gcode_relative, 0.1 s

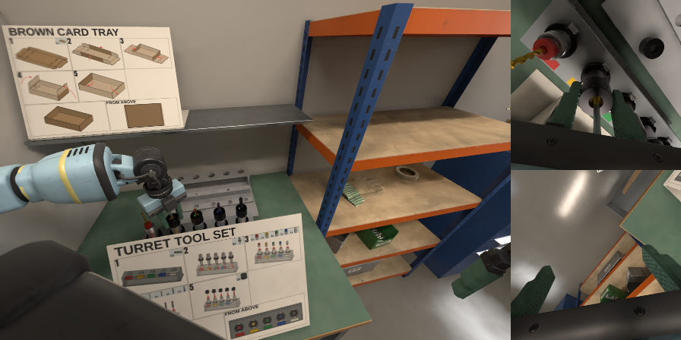R 319 -279 303, 0 1 -100, 17 99 1, 110. L 373 399 147, 0 0 -100, 93 -38 0, 37. Base. Camera 115 30 605, 76 28 -58, 34 -94 0

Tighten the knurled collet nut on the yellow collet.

T2 G91 G1 X-0.2 Y0.4 Z-0.6 A0.0 B0.0 C-12.3 S0.0
